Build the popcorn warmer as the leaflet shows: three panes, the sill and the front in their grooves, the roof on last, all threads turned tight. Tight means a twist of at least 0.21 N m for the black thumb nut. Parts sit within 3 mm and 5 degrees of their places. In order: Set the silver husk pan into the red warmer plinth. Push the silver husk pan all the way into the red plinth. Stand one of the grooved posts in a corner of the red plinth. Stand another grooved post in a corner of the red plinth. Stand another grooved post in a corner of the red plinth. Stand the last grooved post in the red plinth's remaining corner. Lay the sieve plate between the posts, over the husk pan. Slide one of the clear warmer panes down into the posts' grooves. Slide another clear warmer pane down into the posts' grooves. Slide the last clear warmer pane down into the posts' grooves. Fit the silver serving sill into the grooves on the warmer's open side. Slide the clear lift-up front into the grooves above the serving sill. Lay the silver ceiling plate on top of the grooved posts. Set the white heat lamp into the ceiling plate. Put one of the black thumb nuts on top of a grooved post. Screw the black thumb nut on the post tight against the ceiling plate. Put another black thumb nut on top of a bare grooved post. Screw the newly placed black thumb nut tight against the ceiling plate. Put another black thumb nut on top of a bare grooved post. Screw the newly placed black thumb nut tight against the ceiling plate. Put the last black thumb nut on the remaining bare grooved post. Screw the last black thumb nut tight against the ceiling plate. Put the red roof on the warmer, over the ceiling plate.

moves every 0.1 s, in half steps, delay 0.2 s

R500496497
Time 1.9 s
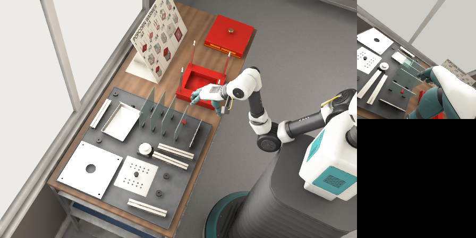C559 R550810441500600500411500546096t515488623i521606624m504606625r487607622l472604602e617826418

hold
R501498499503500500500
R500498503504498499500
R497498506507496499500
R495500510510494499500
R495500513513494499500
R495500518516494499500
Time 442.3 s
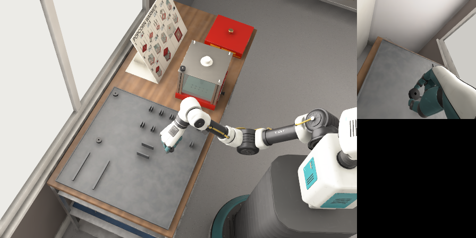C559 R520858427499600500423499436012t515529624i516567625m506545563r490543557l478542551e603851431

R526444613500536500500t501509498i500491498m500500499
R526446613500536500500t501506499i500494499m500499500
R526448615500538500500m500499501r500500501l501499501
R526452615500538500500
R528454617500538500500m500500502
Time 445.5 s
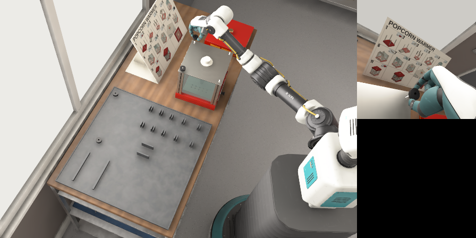C559 R548831556499600501424498565011t515530624i516566625m507545563r490543556l478542551e617811484

hold
hold
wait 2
R502500496
R503504497
R503506497
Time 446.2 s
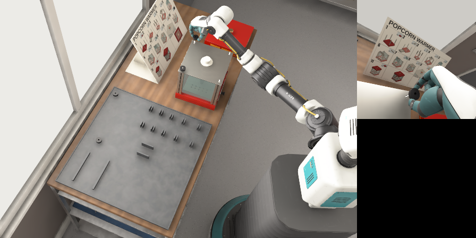C559 R548831555499600501424498565011t515530624i516566625m507545563r490543556l478542551e618812484

R503506497
R503506497
R503506497
R503506497
R504508496
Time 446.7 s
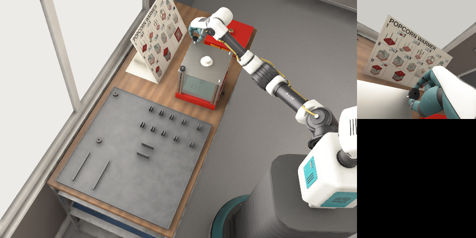C559 R548834556499600501424498565011t515530624i516566625m507545563r490543556l478542551e619813484

R504508496
R504506496
R503506497
R503506497
R503506494
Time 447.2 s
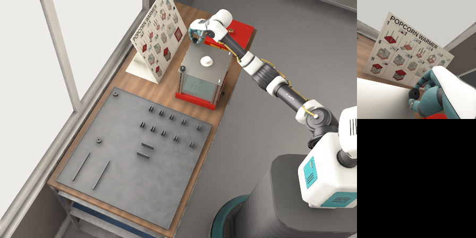C559 R548837556499600501424498565011t515530624i516566625m507545563r490543556l478542551e620814484

R503504494
hold
R503502494
hold
R503496497
hold
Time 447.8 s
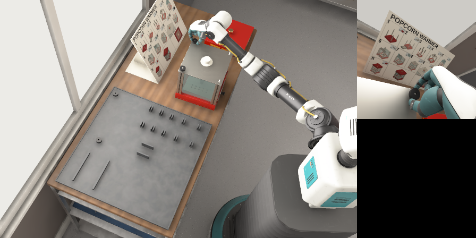C559 R548838556499600502424498565011t515530624i516567625m507545563r490543556l478542551e620815484

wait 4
Rt501509498i501491498
Rt500500499i500500499m500500502r500500501l500500501
Rt500495500i500505500r500499502l500499502
Rt497496500i504504500m500500503r500499503
Rt491499500i510501500m500500503l501499502
Rt486505500i514495500r500500502l501500502
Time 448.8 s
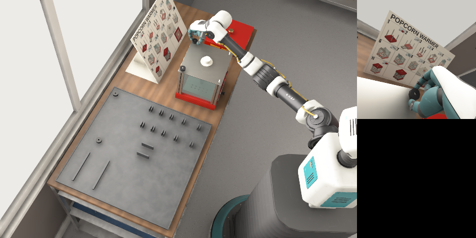C559 R548838556499600501424498565015t515527624i516569625m507545565r490543557l478541552e620815484

Rt486508500i513492500
Rt492509500i506492500m500500501r500500501
Rt501509500i499491499r500500501l500500501
Rt507511499i494490498m500500501
Rt508510499i494490498m500500501r500500501
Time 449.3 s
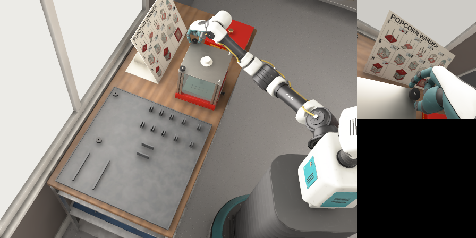C559 R548838556499600501424498565005t498534624i532562625m507545567r490542560l479541554e620815484

Rt509506500i495493498l500500501
Rt509505499m500500501
R504496496t510505499i494494497
Rt511505498i493494497
Rt512506498i492494497
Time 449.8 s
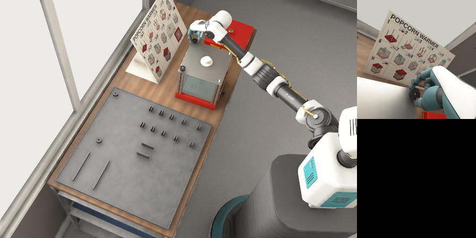C559 R548838556499600501424498565003t502535624i528561625m507545569r490542561l478541556e620815484

Rt513507497i493493497r500500501
Rt512509497i494492497
Rt511510497i496490497
hold
Rt503498500i498501500
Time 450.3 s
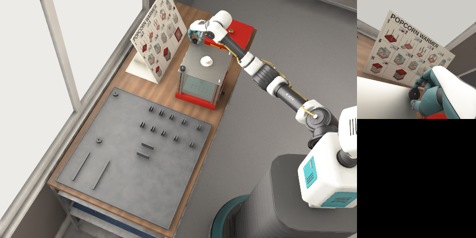C559 R548838556499600501424498565011t512530624i517567625m507545569r490542562l478541556e620815484

Rt501495500i498504500
Rt499496500i501504500m500500501
Rt493498500i507501500
Rt486503500i513497500
Rt483507500i515493500
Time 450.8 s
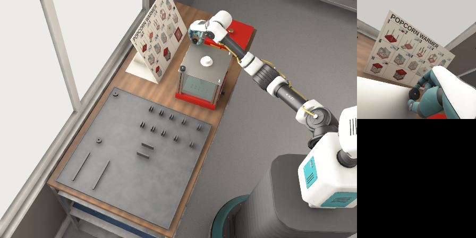C559 R548838556499600501424498565017t515526624i515571625m507545569r490542562l478541556e620815484

Rt489509500i511492500
Rt497509499i503492499
Rt505511499i496490498
Rt509511499i494489497
Rt509505500i495493498
